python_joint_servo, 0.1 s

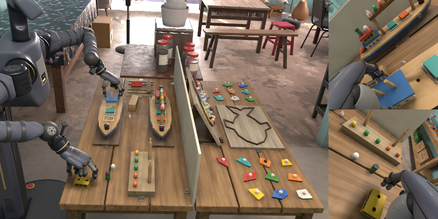R joints 93 116 -120 140 35 -48 57, 317 -420 47, 0 0 -100, 97 -24 0, 76, tips 15 1 124, 24 92 125, 6 92 125, -10 40 66, -21 39 60. L joints 81 55 -95 139 40 -81 85, 425 155 99, 0 0 -100, -100 7 0, 52, tips 15 -12 124, 24 -80 125, 6 -80 125, -10 -43 56, -22 -41 51. Torso joints 653. Camera 467 -1463 914, 13 87 -48, 99 -11 6
right.servo_j([1.619, 2.029, -2.101, 2.440, 0.616, -0.840, 1.001])
right.gripper.move(0.076)
right.move_thumb(0.015, 0.001, 0.124)
right.move_index(0.024, 0.092, 0.125)
right.move_middle(0.006, 0.092, 0.125)
right.move_ring(-0.010, 0.040, 0.066)
right.move_little(-0.021, 0.039, 0.060)
left.servo_j([1.419, 0.960, -1.658, 2.425, 0.707, -1.409, 1.481])
left.gripper.move(0.052)
left.move_thumb(0.015, -0.012, 0.124)
left.move_index(0.024, -0.080, 0.125)
left.move_middle(0.006, -0.080, 0.125)
left.move_ring(-0.010, -0.043, 0.056)
left.move_little(-0.022, -0.041, 0.051)
torso.move(0.653)

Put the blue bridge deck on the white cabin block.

right.servo_j([1.620, 2.028, -2.102, 2.439, 0.616, -0.840, 1.001])
right.gripper.move(0.075)
right.move_little(-0.021, 0.039, 0.059)
left.servo_j([1.410, 0.959, -1.662, 2.421, 0.694, -1.405, 1.483])
left.gripper.move(0.038)
left.move_thumb(0.016, -0.036, 0.120)
left.move_index(0.022, -0.066, 0.123)
left.move_middle(0.006, -0.068, 0.123)
left.move_ring(-0.010, -0.043, 0.055)
left.move_little(-0.021, -0.041, 0.051)
